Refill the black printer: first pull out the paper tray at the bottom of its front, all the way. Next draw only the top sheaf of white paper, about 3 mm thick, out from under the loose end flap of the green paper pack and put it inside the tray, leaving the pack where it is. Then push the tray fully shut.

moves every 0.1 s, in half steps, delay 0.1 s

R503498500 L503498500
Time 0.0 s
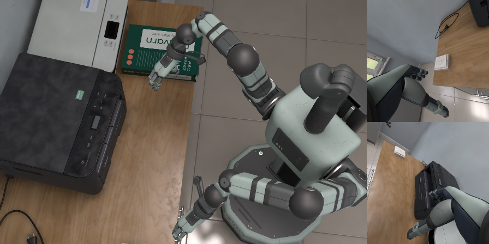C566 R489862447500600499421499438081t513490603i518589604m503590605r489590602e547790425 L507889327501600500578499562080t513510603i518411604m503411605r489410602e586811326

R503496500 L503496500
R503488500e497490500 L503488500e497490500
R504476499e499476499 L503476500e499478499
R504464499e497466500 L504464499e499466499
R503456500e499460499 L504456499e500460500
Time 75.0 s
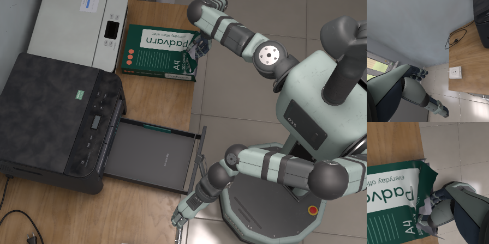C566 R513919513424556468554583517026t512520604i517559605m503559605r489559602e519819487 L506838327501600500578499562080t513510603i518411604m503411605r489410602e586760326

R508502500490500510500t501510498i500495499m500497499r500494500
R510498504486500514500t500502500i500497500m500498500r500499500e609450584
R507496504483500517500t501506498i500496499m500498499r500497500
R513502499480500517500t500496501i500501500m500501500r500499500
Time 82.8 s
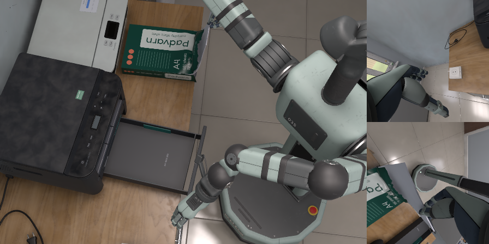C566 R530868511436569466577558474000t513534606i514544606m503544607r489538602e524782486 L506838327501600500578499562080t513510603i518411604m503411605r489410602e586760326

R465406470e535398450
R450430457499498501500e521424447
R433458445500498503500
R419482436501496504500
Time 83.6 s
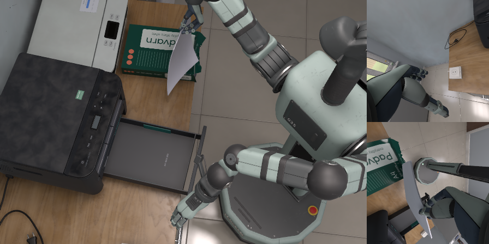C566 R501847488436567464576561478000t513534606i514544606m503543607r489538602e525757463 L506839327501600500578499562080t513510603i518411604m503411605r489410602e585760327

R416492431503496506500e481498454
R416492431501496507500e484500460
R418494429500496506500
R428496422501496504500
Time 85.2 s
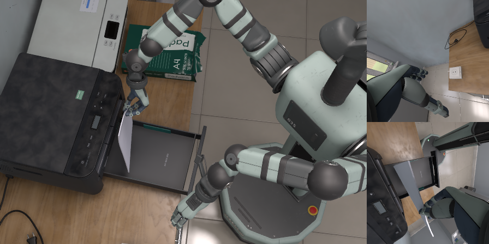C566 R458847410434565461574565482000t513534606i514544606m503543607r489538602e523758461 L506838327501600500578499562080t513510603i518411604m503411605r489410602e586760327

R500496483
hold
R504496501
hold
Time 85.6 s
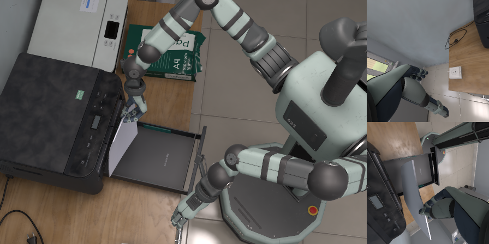C566 R457847407434565461574565482000t513534606i514544606m503543607r489538602e520761460 L506838327501600500578499562080t513510603i518411604m503411605r489410602e586760327

hold
hold
hold
hold
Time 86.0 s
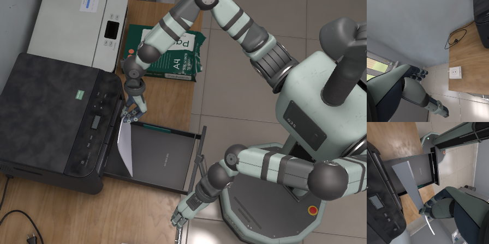C566 R457847407434565461574565482000t513534606i514544606m503543607r489538602e520761460 L506838327501600500578499562080t513510603i518411604m503411605r489410602e586760327

hold
hold
hold
hold
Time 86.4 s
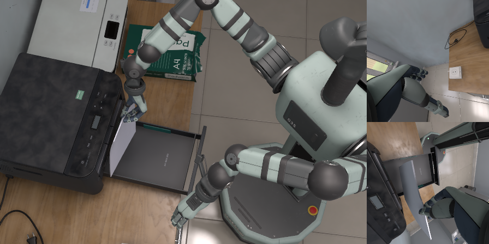C566 R457847407434565461574565482000t513534606i514544606m503543607r489538602e520761460 L506838327501600500578499562080t513510603i518411604m503411605r489410602e586760327

hold
hold
hold
hold
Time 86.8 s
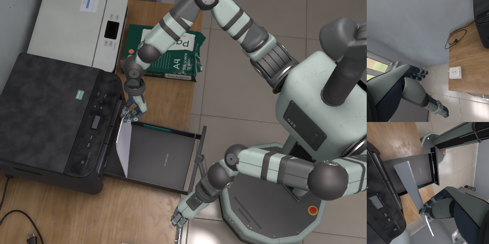C566 R457847407434565461574565482000t513534606i514544606m503543607r489538602e520761460 L506838327501600500578499562080t513510603i518411604m503411605r489410602e586760327

hold
hold
hold
hold
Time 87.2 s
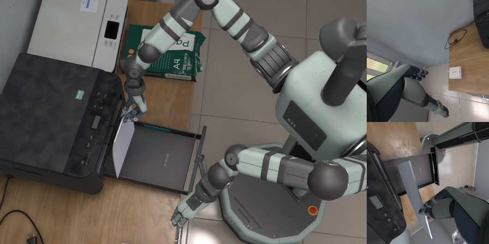C566 R457847407434565461574565482000t513534606i514544606m503543607r489538602e520761460 L506838327501600500578499562080t513510603i518411604m503411605r489410602e586760327

hold
hold
hold
hold
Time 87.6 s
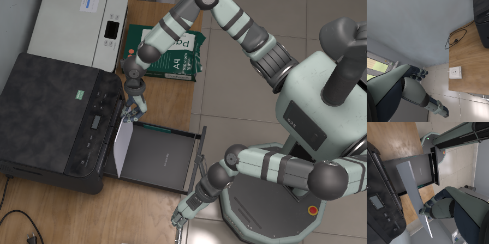C566 R457847407434565461574565482000t513534606i514544606m503543607r489538602e520761460 L506838327501600500578499562080t513510603i518411604m503411605r489410602e586760327

hold
hold
hold
hold
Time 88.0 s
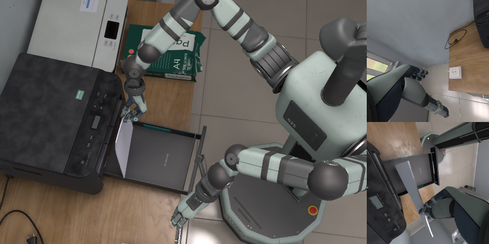C566 R457847407434565461574565482000t513534606i514544606m503543607r489538602e520761460 L506838327501600500578499562080t513510603i518411604m503411605r489410602e586760327

hold
hold
hold
hold
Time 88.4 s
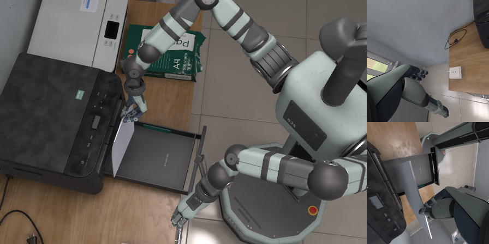C566 R457847407434565461574565482000t513534606i514544606m503543607r489538602e520761460 L506838327501600500578499562080t513510603i518411604m503411605r489410602e586760327

hold
hold
hold
hold
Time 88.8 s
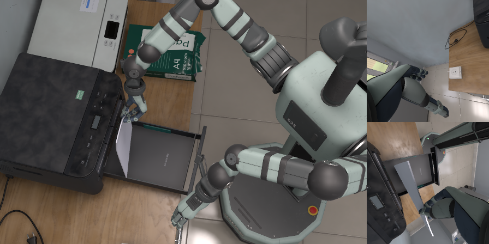C566 R457847407434565461574565482000t513534606i514544606m503543607r489538602e520761460 L506838327501600500578499562080t513510603i518411604m503411605r489410602e586760327

hold
hold
hold
hold
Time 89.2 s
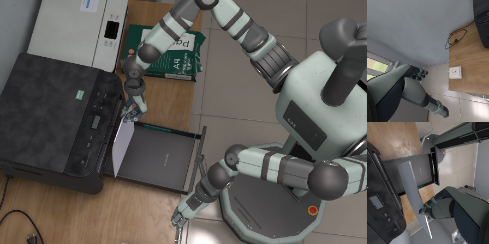C566 R457847407434565461574565482000t513534606i514544606m503543607r489538602e520761460 L506838327501600500578499562080t513510603i518411604m503411605r489410602e586760327

hold
hold
hold
hold
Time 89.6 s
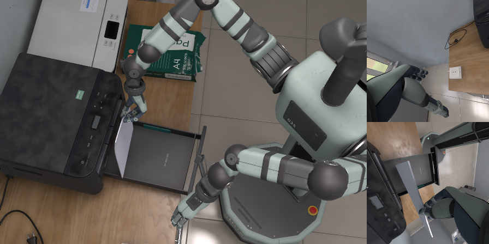C566 R457847407434565461574565482000t513534606i514544606m503543607r489538602e520761460 L506838327501600500578499562080t513510603i518411604m503411605r489410602e586760327

hold
hold
hold
hold
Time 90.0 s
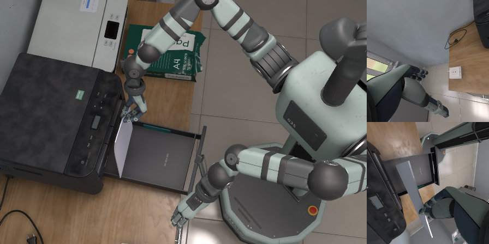C566 R457847407434565461574565482000t513534606i514544606m503543607r489538602e520761460 L506838327501600500578499562080t513510603i518411604m503411605r489410602e586760327

hold
hold
hold
hold
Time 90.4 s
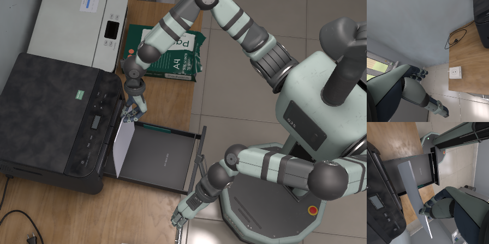C566 R457847407434565461574565482000t513534606i514544606m503543607r489538602e520761460 L506838327501600500578499562080t513510603i518411604m503411605r489410602e586760327

hold
hold
hold
hold
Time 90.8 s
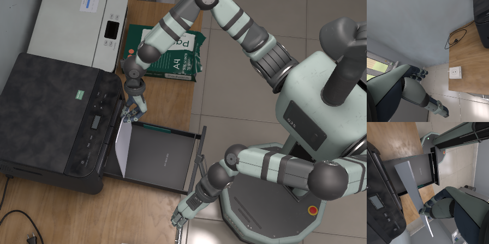C566 R457847407434565461574565482000t513534606i514544606m503543607r489538602e520761460 L506838327501600500578499562080t513510603i518411604m503411605r489410602e586760327

hold
hold
hold
hold
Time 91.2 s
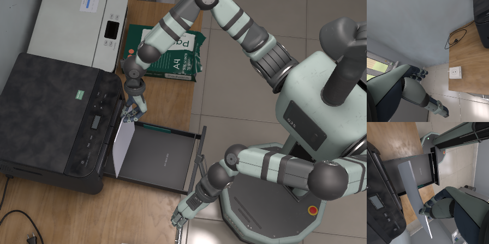C566 R457847407434565461574565482000t513534606i514544606m503543607r489538602e520761460 L506838327501600500578499562080t513510603i518411604m503411605r489410602e586760327

hold
hold
hold
hold
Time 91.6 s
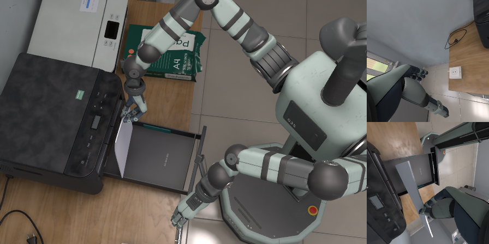C566 R457847407434565461574565482000t513534606i514544606m503543607r489538602e520761460 L506838327501600500578499562080t513510603i518411604m503411605r489410602e586760327

hold
hold
hold
hold
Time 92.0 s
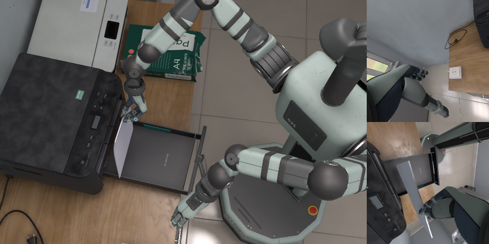C566 R457847407434565461574565482000t513534606i514544606m503543607r489538602e520761460 L506838327501600500578499562080t513510603i518411604m503411605r489410602e586760327

hold
hold
hold
hold
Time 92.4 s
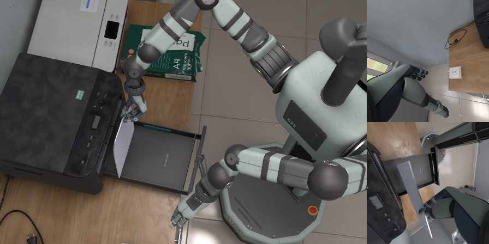C566 R457847407434565461574565482000t513534606i514544606m503543607r489538602e520761460 L506838327501600500578499562080t513510603i518411604m503411605r489410602e586760327

hold
hold
hold
R504498499
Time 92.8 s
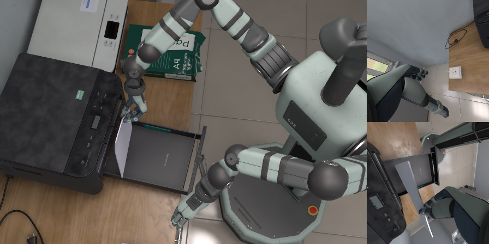C566 R457847407434565461574565482000t513534606i514544606m503543607r489538602e520761460 L506838327501600500578499562080t513510603i518411604m503411605r489410602e586760327

R504498499501502499500
R504498499504504499500e492508497
R503498497504504499500e490510501
R503500497504504499500e489510500
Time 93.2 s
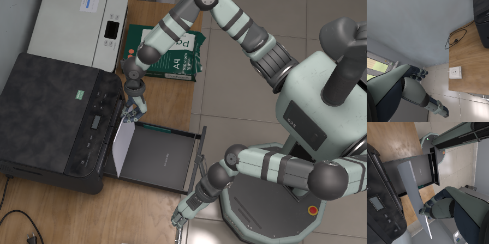C566 R457847406434566463574564482000t513534606i514544606m503543607r489538602e519761460 L506838327501600500578499562080t513510603i518411604m503411605r489410602e586760327

R503500497506504500500e489510497
R504500499506504500500
R504500499504504499500e490510496
R504498496504506499500e489512497
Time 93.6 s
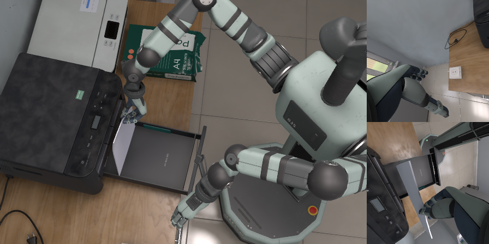C566 R457848406434568468574564482000t513534606i514544606m503543607r489538602e518763460 L506838327501600500578499562080t513510603i518411604m503411605r489410602e586760327

R503500497504506499500
Re492508494
R504498499503502500500
hold
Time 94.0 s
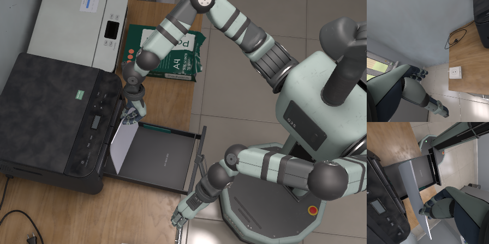C566 R457848406434569471575564481000t513534606i514544606m503543607r489538602e517764460 L506838327501600500578499562080t513510603i518411604m503411605r489410602e586760327

hold
hold
hold
hold
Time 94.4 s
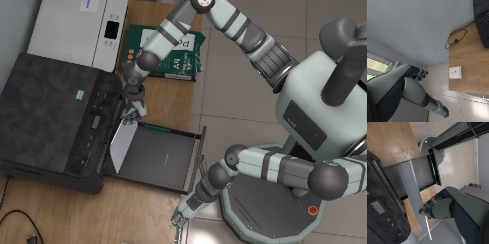C566 R457848406433569472574564481000t513534606i514544606m503543607r489538602e517764460 L506838327501600500578499562080t513510603i518411604m503411605r489410602e586760327

R504496499
hold
hold
hold
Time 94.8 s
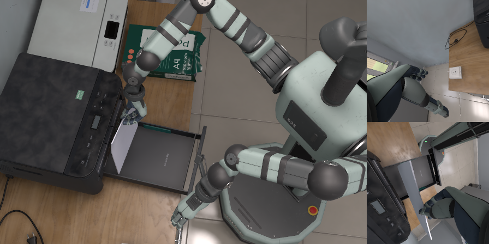C566 R457848406433569472574564481000t513534606i514544606m503543607r489538602e517764460 L506838327501600500578499562080t513510603i518411604m503411605r489410602e586760327

hold
hold
hold
hold
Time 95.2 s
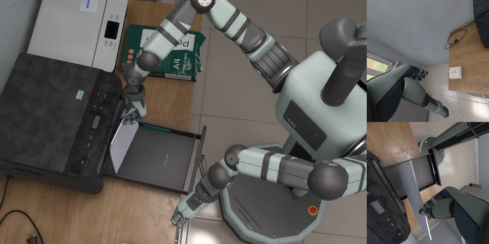C566 R457848406433569472574564481000t513534606i514544606m503543607r489538602e517764460 L506838327501600500578499562080t513510603i518411604m503411605r489410602e586760327

hold
hold
hold
hold
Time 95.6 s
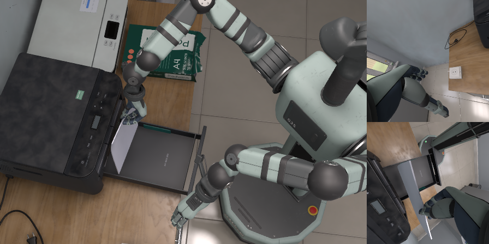C566 R457848406433569472574564481000t513534606i514544606m503543607r489538602e517764460 L506838327501600500578499562080t513510603i518411604m503411605r489410602e586760327

R503498500501498501500e493510501
R503498500503496500500e490512501
R504500501503494500500e490510498
R504500501503494500500e492506494
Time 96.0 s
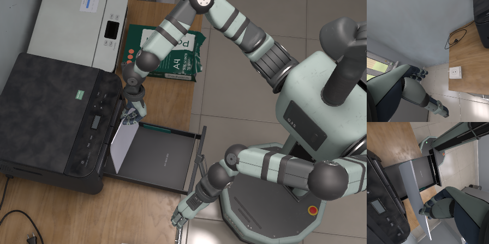C566 R457848406434569472575564483000t513534606i514544606m503543607r489538602e516766460 L506838327501600500578499562080t513510603i518411604m503411605r489410602e586760327

R503500500503492500500e493506490
R503504500504492499500
R501518501
R501534501
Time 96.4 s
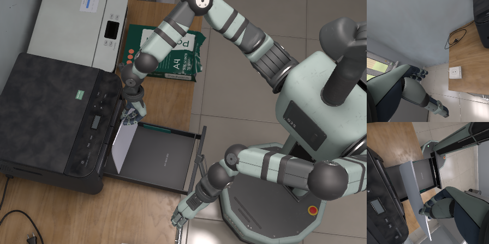C566 R457850406436571470576564489000t513534606i514544606m503543607r489538602e515766459 L506838327501600500579499562080t513510603i518411604m503411605r489410602e586760327

R503544500500498500500
R508546500
R526540495499500499500
R545530489
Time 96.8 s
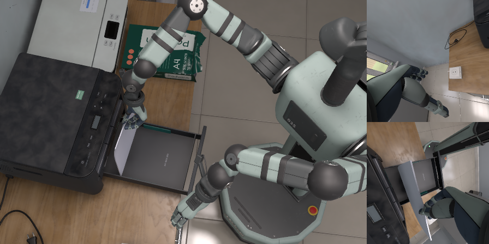C566 R457858406437571470576564490000t513534606i514545606m503543607r489538602e512770459 L506838327501600500578499562080t513510603i518411604m503411605r489410602e586760327

R561524485500500497500
R565522484499500496500
R567520483499500496500
R567520483499500496500e493526518
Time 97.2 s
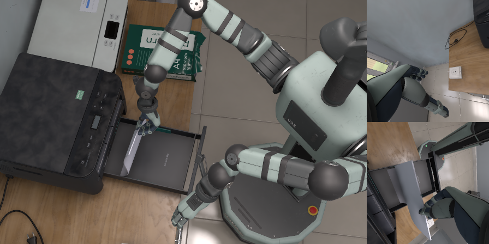C566 R469865403438572469578562489000t513534606i514545606m503543607r489538602e512772461 L507838327501600500578499562080t513510603i518411604m503411605r489410602e586760327

R567522483500498494500e484556532
R565522484499498493500e481584544
R557520487e482588534
R545520489500500497500e484584524
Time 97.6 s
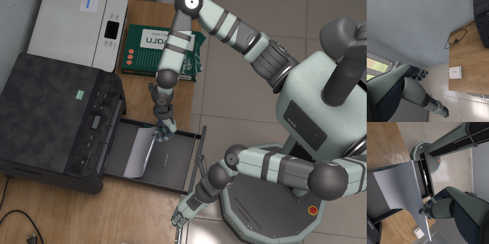C566 R482870399442575468580558489000t513534606i514545606m503543607r489538602e509783468 L506838327501600500578499562080t513510603i518411604m503411605r489410602e586760327

R535526494500500497500e487572513
R523542495e490550504
R511556497
R504564499500500503500
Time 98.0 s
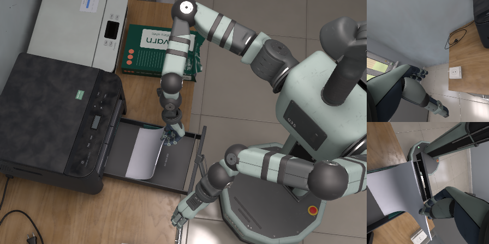C566 R488876398443576468581557489000t513534606i514545606m503543607r489538602e507797471 L506838327501600500578499562080t513510603i518411604m503411605r489410602e586760327

R500566500501500504500
R500566500501500507500
R501566501501500507500
R508560500501500507500
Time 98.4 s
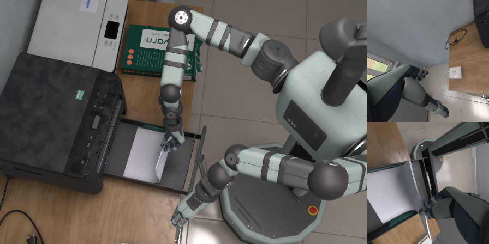C566 R488891398441574469580559489000t513534606i514545606m503543607r489538602e504802467 L506838327501600500578499562080t513510603i518411604m503411605r489410602e586760327

R514556497501500507500
R520552495
R523550495501498504500
R521546496
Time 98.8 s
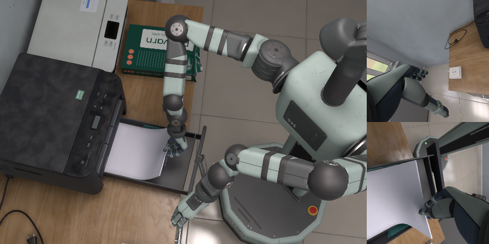C566 R490903398438572470577563489000t513534606i514545606m503543607r489538602e502806462 L506838327501600500578499562080t513510603i518411604m503411605r489410602e586760327

R523544495500500503500
R524542496
R524538496
R521534496
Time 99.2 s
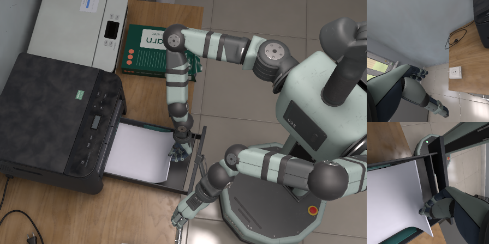C566 R494913397436571470576564490000t513534606i514545606m503543607r489538602e500811457 L506838327501600500578499562080t513510603i518411604m503411605r489410602e586760327

R518530496
R516522496
R511512497
hold
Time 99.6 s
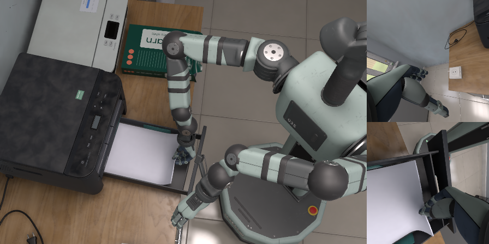C566 R498920396436571470576564490000t513534606i514545606m503543607r489538602e499816454 L506838327501600500578499562080t513510603i518411604m503411605r489410602e586760327

hold
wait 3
R500500500
hold
R500498500
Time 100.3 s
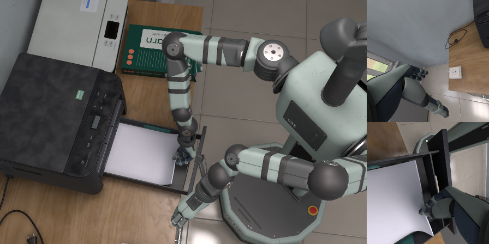C566 R498921396436571470576564490000t513534606i514545606m503543607r489538602e499816453 L506838327501600500578499562080t513510603i518411604m503411605r489410602e586760327

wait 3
Rt501518493i503488496m500493496r500502500
Rt500507497i503495498m500499498r500506500
Rt499499498i502502499m500504498r500508500
Rt498498498i501504499m501506498r500507500
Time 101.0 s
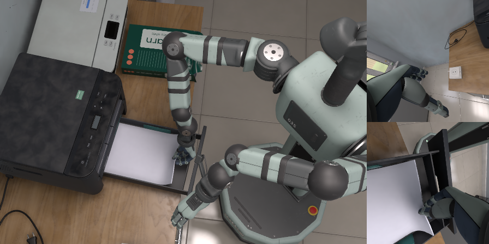C566 R498921396436571470576564490000t515533606i517544606m503543606r489540602e499816453 L506838327501600500578499562080t513510603i518411604m503411605r489410602e586760327

Ri501505499r500506500
Rt498498499i501504499m500503500
Rt499499500m500501501
Rt500502500i500499500r500499500
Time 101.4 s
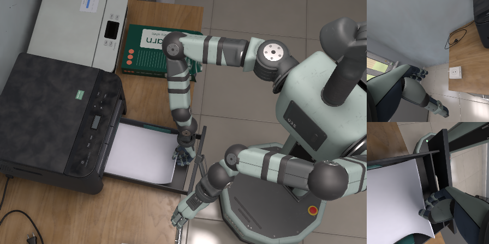C566 R498921396436571470576564490005t513531604i518549605m504548605r489548602e499816453 L506838327501600500578499562080t513510603i518411604m503411605r489410602e586760327

Rt501508498i500495499m500498499r500495500
Rt500498501i500500501m500502500r500503500
Ri500502501m500502500
R504496499t500494501r501504500
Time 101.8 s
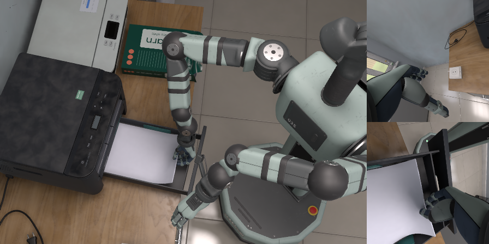C566 R498921396436571470576564490003t513533604i518549605m504548605r489546602e499816453 L506838327501600500578499562080t513510603i518411604m503411605r489410602e586760327

Rt500495500i500504500m500503500r500504500
R503496500t500499500i500501499m499500500r501500500
R503494500t500497500i500503499m500503500r500503500
Rt500497500i500504499m500503500r500503500
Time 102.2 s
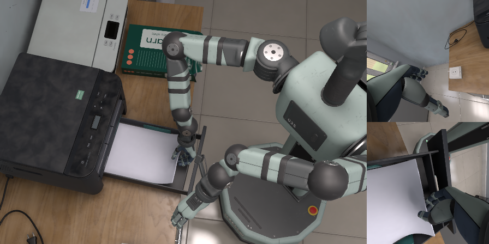C566 R498920396436571470576564490012t512527605i518553606m503551605r489552602e499816453 L506838327501600500578499562080t513510603i518411604m503411605r489410602e586760327

R506486500
R507476499i500503500r500502500
R511466497i500500501
R511460497i500498500
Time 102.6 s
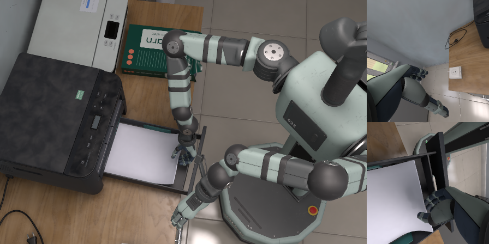C566 R498918396436571470576564490018t512524605i518557605m503554605r490554602e500814454 L506838327501600500578499562080t513510603i518411604m503411605r489410602e586760327

R509464497i500497500
R507474499
R506486500
hold
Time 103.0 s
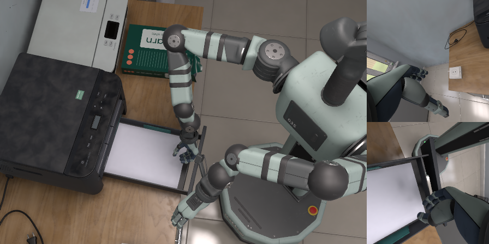C566 R500911395436571470576564490018t512524604i518555605m503554605r490555602e500811457 L506838327501600500578499562080t513510603i518411604m503411605r489410602e586760327

hold
R510496499501494504500t500501500m500499500r500499500
R517492500504486507500t501504499i500499500r500498500
R527486499505478511500t501509498i500496499m500498499
